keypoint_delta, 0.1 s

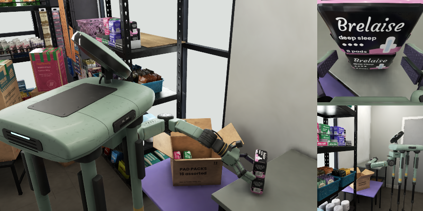R 405 737 943, 80 50 -33, -38 0 -93, 119. Base. Camera 1641, -1 40 92, 100 2 0

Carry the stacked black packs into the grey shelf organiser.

R518504492501500501501500501 B500500500
